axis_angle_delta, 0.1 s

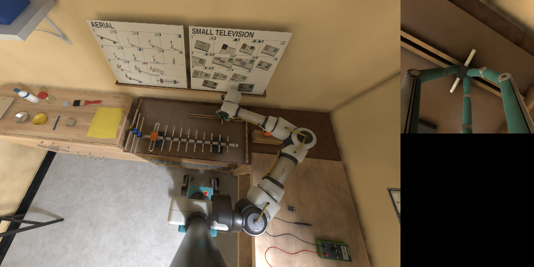R 653 -128 39, 14 0 -99, -1 -100 0, 11, tips 0 -24 200, 6 2 200, -5 3 201. Base. Camera 161 -1 935, 36 4 -93, 10 -99 0

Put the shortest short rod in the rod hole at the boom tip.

position: -1.0 -0.1 1.7; rotation: -0.21 0.01 0.98 2.0; gripper: 1.1; thumb: 0.0 1.5 -0.5; index: -1.9 -1.0 -1.0; middle: 2.0 -1.1 -1.1
base: 0.0 0.0 0.0
